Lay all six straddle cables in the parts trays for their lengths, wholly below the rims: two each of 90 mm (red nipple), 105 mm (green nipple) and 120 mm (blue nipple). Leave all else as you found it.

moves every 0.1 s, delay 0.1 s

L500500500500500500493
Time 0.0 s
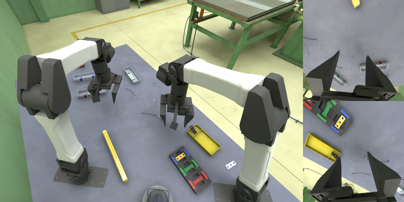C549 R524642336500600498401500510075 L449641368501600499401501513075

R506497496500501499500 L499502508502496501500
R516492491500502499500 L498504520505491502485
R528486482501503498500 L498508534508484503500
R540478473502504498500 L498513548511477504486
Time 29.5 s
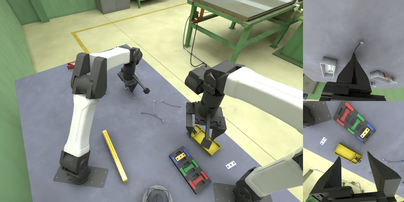C549 R545634319501600500402501518075 L472661406482597518424498435000

L460439498506469498500
L449462492501467500500
L444482489497467501500
L444492488495468501500
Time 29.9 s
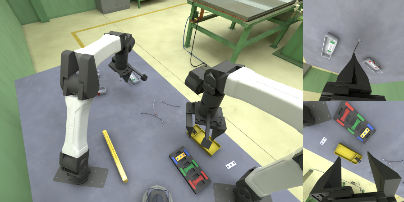C549 R545634319501600500402501518075 L463646407480596519442504418000

L446494488496468501500
L447494488497469501500
L448493488498469502500
L448493490498469502500
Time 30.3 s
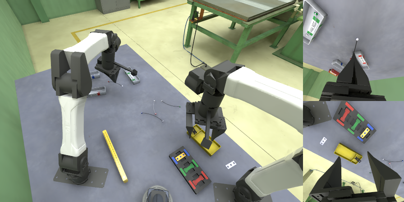C549 R545634319501600500402501518075 L448647406476597508467500406000

L448497492498469503500
L448503494497469503500
L447505495498470503500
L448507498498471503500
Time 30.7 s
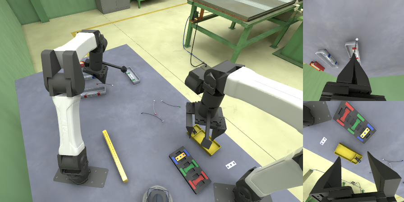C549 R545634319501600500402501518075 L434647405474597500493498400000

L450510504501473503500
L455514508502476503500
L466520504499481503500
L477524498497487502500
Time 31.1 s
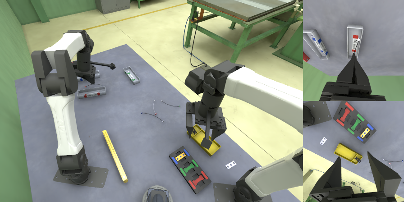C549 R545634319501600500402501518075 L421649404473596494517498401000

L486522497496492502500
hold
hold
hold
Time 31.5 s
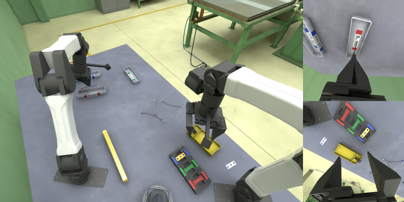C549 R545634319501600500402501518075 L418651404473596491524497403000

hold
L497520499
L498527500
L499535500497499501500
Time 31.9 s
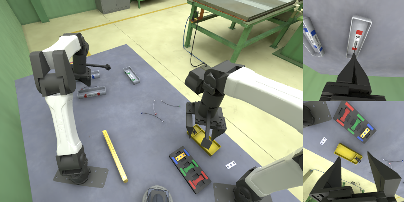C549 R545634319501600500402501518075 L418652404473596490525497403000

L498541501
L498541500497499501500
L498537500
L498531500498499501500
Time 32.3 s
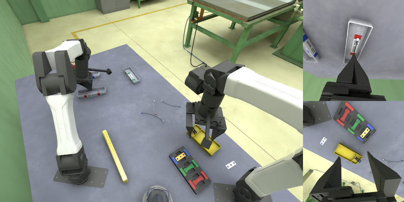C549 R545634319501600500402501518075 L418660403473596488524494403000

L498524499498499501510
L498519499498499501509
L498516499
hold
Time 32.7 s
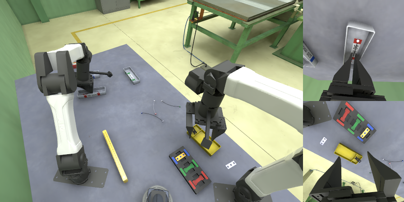C549 R545634319501600500402501518075 L418663403473596488524494403008

L498514498
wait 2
L498491499500499501500
L497469500503500502500
L499453498503503502500
L503441498504507503500
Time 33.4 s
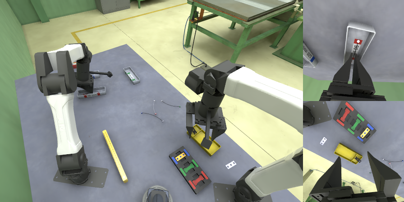C549 R545634319501600500402501518075 L418662403474596487524494403008

L516436500508512505500
L532440500510517507504
L554452496509522508500
L571466493507525507505
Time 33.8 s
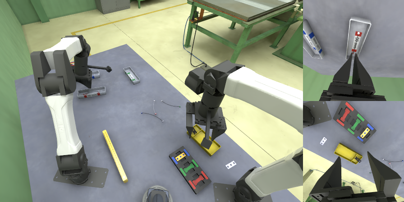C549 R545634319501600500402501518075 L421649404470595495517500401012

L579482486503526507500
L579496483501525507504
L576506484499525508500
L575511487499525508504
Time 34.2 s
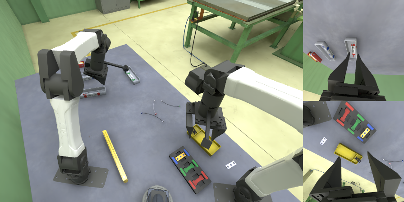C549 R545634319501600500402501518075 L445645401466594506491503400021

L575508489501526508500
L576508490501526508505
L578509494503526508500
L580509499505526506500
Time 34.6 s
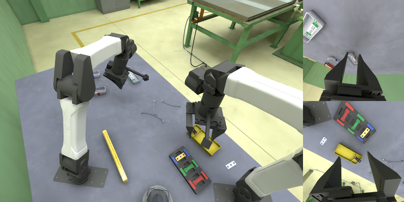C549 R545634319501600500402501518075 L468646396464592515466502406030

L581509498507526505500
L580510494508527504500
L577515493508526503500
L573521495507525503500
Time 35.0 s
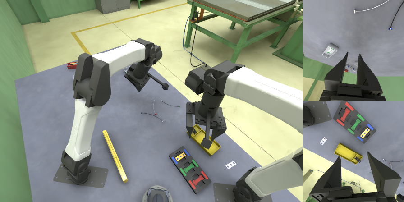C549 R545634319501600500402501518075 L491648393466590528444505417030

L565528502507521502500
L554534509506517502500
L535539508503512503500
L516540505500508505500
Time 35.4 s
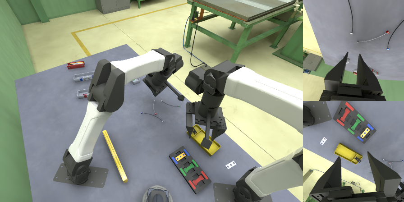C549 R545634319501600500402501518075 L509654390472588538429507430030

L505532503499505505500
hold
hold
hold
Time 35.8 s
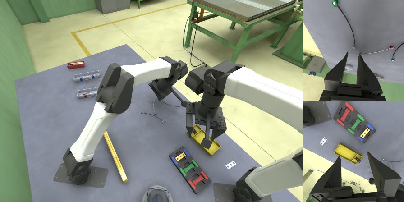C549 R545634319501600500402501518075 L512661390472588538426505433030

L497518503
L496523505499500503500
L497524506
L497523506498500504500
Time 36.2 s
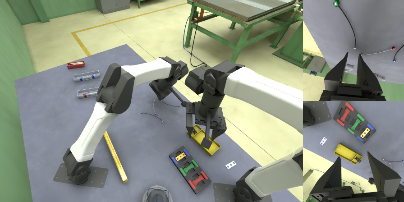C549 R545634319501600500402501518075 L513662391472588539426506433030

L497522504
L496518503498500505500
L497513504498500504500
L497512504
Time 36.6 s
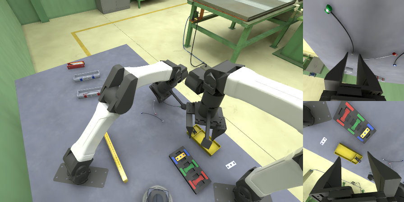C549 R545634319501600500402501518075 L512665391470588537426503433030

L496514503
L496515503498500503470
hold
L498515505
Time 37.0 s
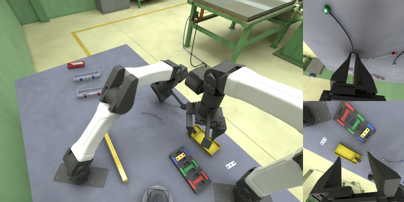C549 R545634319501600500402501518075 L512666391469588536426501433006

L498515505500500502500
hold
hold
hold
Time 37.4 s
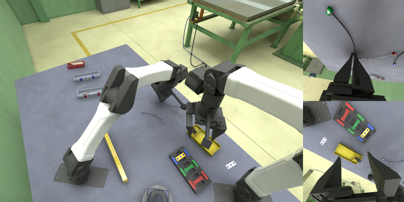C549 R545634319501600500402501518075 L512666391469588536425501433006

hold
L499495506503500499500
L501476506506500496500
L505458505508503491500
L509440506509506486500
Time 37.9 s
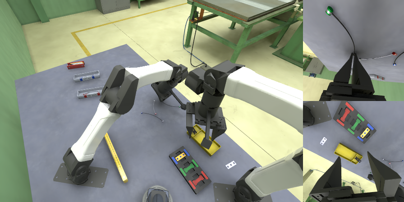C549 R545634319501600500402501518075 L512665391469588536426502433006

L508422510510512481500
L505413518511517478500
L494423529510521478500
L480440540509524481500
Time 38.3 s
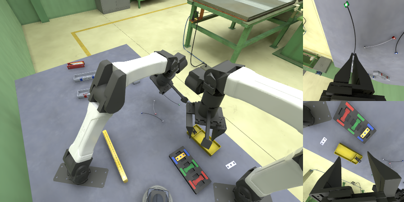C549 R545634319501600500402501518075 L513646393487588546421519442006

L467463551508525485500
L460481559508525489500
L459496564509526492500
L461503567511526494500
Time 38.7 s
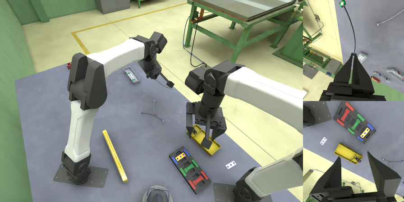C549 R545634319501600500402501518075 L500638408504586551416531455006

L462503569515527496500
L461505570518527498500
L459509572520526501500
L456510573521525504500
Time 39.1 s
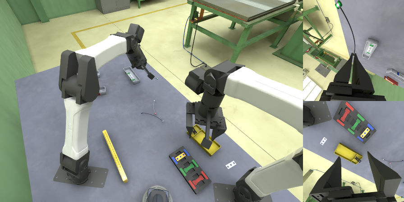C549 R545634319501600500402501518075 L487637426517579559411538475006

L454508572523523506500
L453505571524520507500
L457502565523517507500
L463503556520514506500
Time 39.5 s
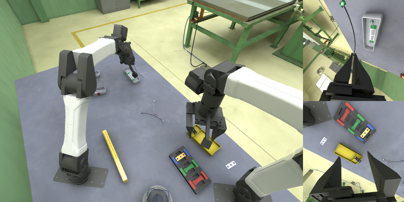C549 R545634319501600500402501518075 L472641443522570568407536494006

L473506544515510505500
L483510531
L492510520
hold
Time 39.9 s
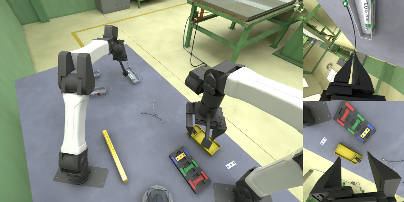C549 R545634319501600500402501518075 L464643452524564573405532503006

hold
hold
hold
hold
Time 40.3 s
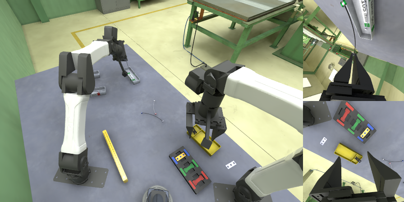C549 R545634319501600500402501518075 L464644453525563573405532504006

L505511507500502500500
L507520505498502500500
L509532502495503501500
L509543498491503501500
L508548497490503501500
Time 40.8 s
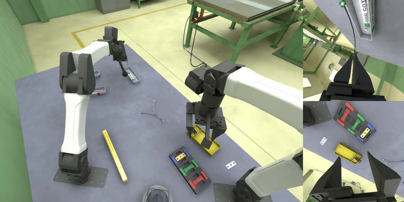C549 R545634319501600500402501518075 L465646453525564572405532504006

L508547496490503501500
L508542496491503501500
L508536496493503501500
L508529497494503501500
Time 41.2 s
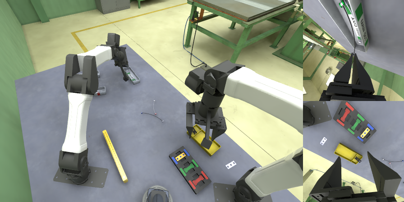C549 R545634319501600500402501518075 L465658453524570567405531502006

L508525498
L508521499
L508518498497502500510
L507515498497502500506
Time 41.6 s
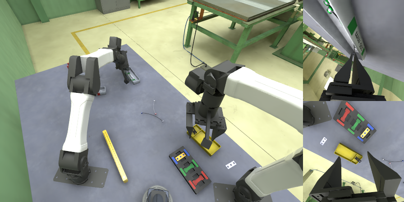C549 R545634319501600500402501518075 L465662453524572565405530502006

hold
hold
hold
hold
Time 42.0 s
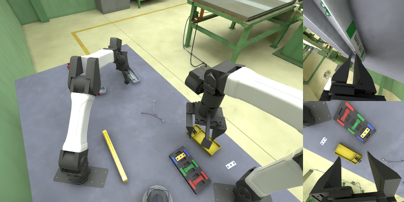C549 R545634319501600500402501518075 L466663453524572565405530502012

L506487504503502499500
L505466508509502499500
L503453507511502498500
L501443504511501498500
L498436495508499498500
L497435482502496499500
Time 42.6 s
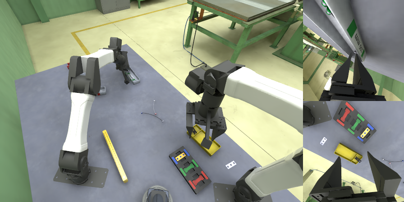C549 R545634319501600500402501518075 L465660453524571567405531502012

L504442463496495500500
L513455444489495501503
L522472428483495503500
L533485418479497504503
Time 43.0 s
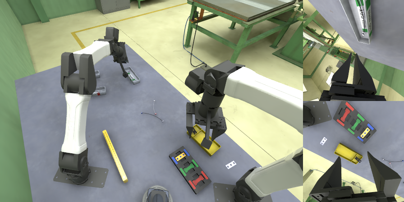C549 R545634319501600500402501518075 L465643447523569569405531500015

L538494413478498506500
L536500412477497507500
L532502412478496509500
L528501414479495510505
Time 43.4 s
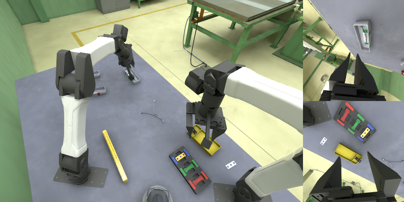C549 R545634319501600500402501518075 L478642426521581556404527497018

L527499417481495511500
L527497419483495512500
L529499422485495512500
L530504426487496512500
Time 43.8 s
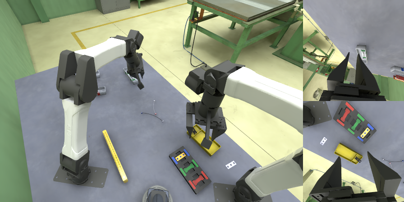C549 R545634319501600500402501518075 L488643406513590542402518493023

L532519434489497513500
L532535444490499513500
L525545455492500512500
L515552466492500511500
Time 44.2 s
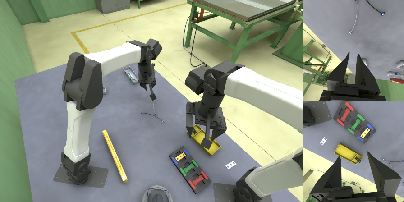C549 R545634319501600500402501518075 L500647388506594533401508494023

L504555475492499511500
L497550483493499510500
L496535492
hold
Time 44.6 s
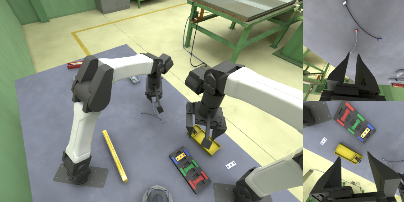C549 R545634319501600500402501518075 L502659380498597525400499495023

hold
hold
L499517502500498501500
L498524503500498501500
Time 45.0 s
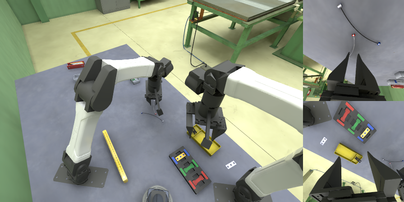C549 R545634319501600500402501518075 L502660380497597525400498495023

L498528502
L497530501
L498528501
L499524502
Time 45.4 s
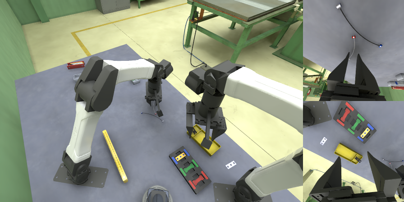C549 R545634319501600500402501518075 L502664380496597525400498495023

L499521502
L498519501
L498519500500499501477
hold
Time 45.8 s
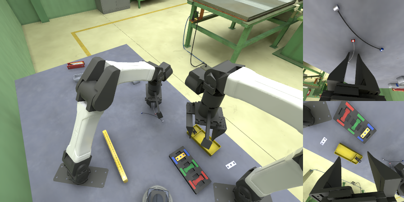C549 R545634319501600500402501518075 L502666380496597525400498495022

L494518499499499503500
hold
hold
hold
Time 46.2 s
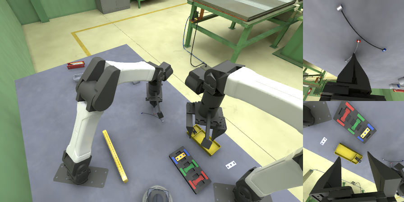C549 R545634319501600500402501518075 L503666381498597526400499495000

L496495498498502502500
L496475499497506501500
L490461499494513503500
L482449501491520504500
L470442507491526502500
L455443509490530502500
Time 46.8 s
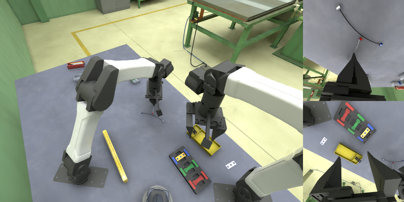C549 R545634319501600500402501518075 L503658382499597524400499503000

L441452509490533502500
L434459509491535501500
L432470507492537499500
L432479505492538497500
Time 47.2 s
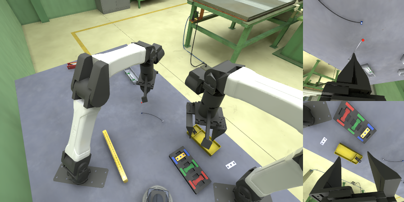C549 R545634319501600500402501518075 L488648387502599516404497526000

L435485506494538495500
L435492506494539494500
L436498506494539493500
L437501508495539492500
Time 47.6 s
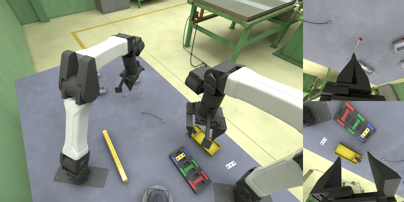C549 R545634319501600500402501518075 L469645391508599509414502552000

L439503513498539490500
L441506517499539489500
L441507518501539488500
L441508518503539488500
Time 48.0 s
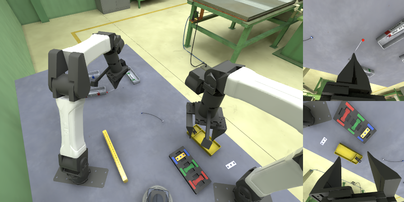C549 R545634319501600500402502518075 L451646396516599504433508573000

L441509519505538487500
L441510520507536487500
L444510520508532488500
L450512519509528489500
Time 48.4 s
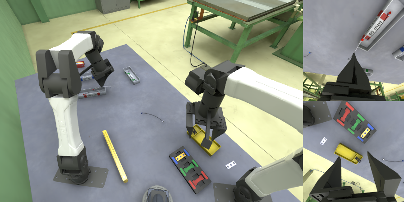C549 R545634319502600500402502518075 L433647401526597503456509589000

L462519513
L476524507504516493500
L488522504
hold
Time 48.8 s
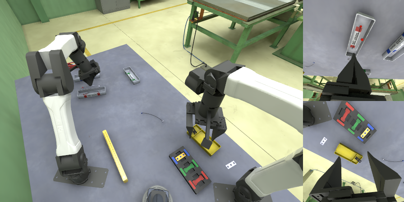C549 R545634319501600500402502518075 L420650404532595504471505596000

hold
hold
hold
hold
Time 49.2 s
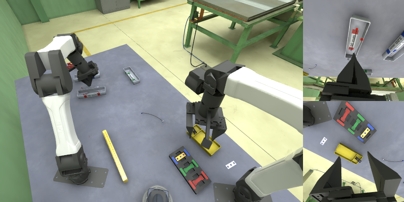C549 R545634319502600500402502518075 L419651405533594504475504597000

hold
L502504501500494498500
L501497503502488499500
L501499505503483499500
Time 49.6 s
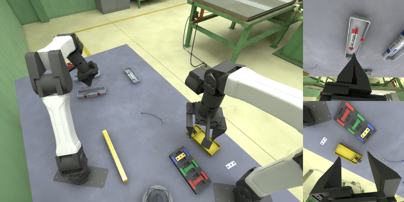C549 R545634319502600500402502518075 L419651405534594505475504597000

L501504506504481499500
L501515507503484499500
L501525506502488499500
L501529505501493499500
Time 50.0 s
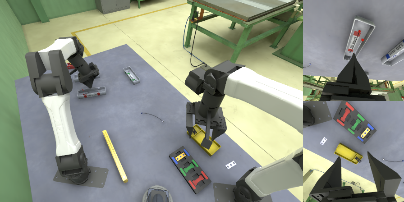C549 R545634319502600500402502518075 L420656404533594507463506593000

L501531502500495499500
L501528499499497499500
L502524497498498499510
L502519497498498499509
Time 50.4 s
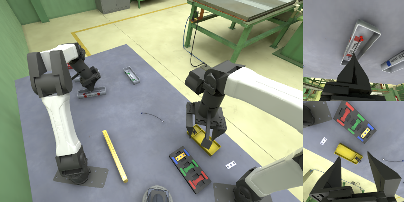C549 R545634319502600500402502518075 L420662404533594508459506591000

hold
L501513498
hold
hold
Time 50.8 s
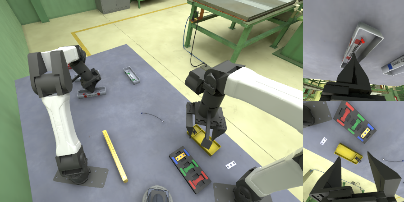C549 R545634319502600500402502518075 L420663404533594509459506591008

hold
hold
L501491499499499499500
L501473499501499499500
L501459496500501500500
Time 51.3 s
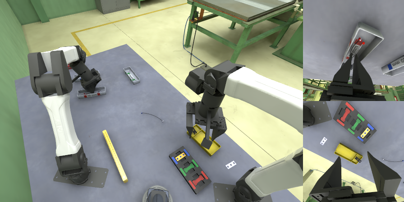C549 R545634319502600500402502518075 L420663404533594509459506591008

L501446493500502501500
L507440495502502503500
L515440493503503505505
L531448487503504506500
